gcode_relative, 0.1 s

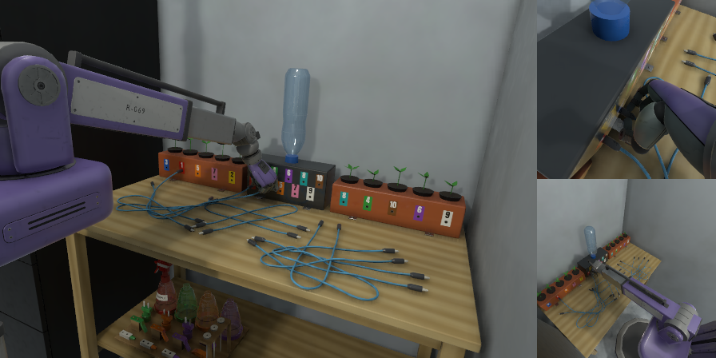R 781 -122 38, 39 35 -85, 6 -93 -36, 0, tips 13 36 104, 18 63 104, 7 32 70, -8 28 64, -18 31 56. Base. Camera -313 -573 444, 89 35 -30, 38 -92 5

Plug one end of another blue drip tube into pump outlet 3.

G91 G1 X-10.0 Y17.4 Z9.0 A-0.5 B0.0 C2.1 S7.1
M100 (thumb) 1.1 -0.3 0.1
M100 (index) -0.2 1.4 0.7
M100 (middle) 0.0 2.0 6.2
M100 (ring) 0.0 -1.0 1.1
M100 (little) 0.0 0.0 4.1
